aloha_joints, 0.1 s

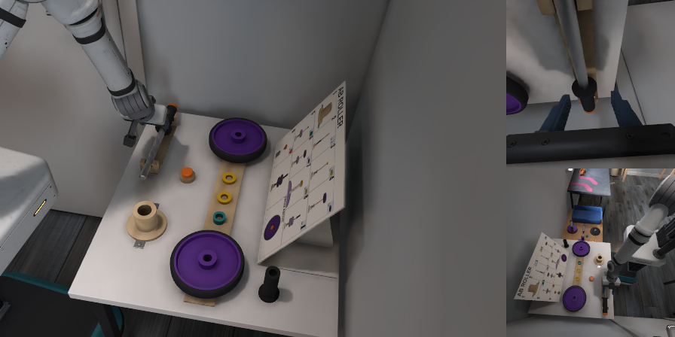R joints -58 39 123 116 23 -151, 274 489 91, -6 56 -83, -99 -11 0, 58. Torso joints 479. Camera 729 -376 952, -13 67 -73, 96 26 7
[-1.012, 0.679, 2.154, 2.030, 0.397, -2.637, 0.53, 0.479]

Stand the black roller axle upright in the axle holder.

[-1.014, 0.699, 2.147, 2.045, 0.401, -2.652, 0.53, 0.480]
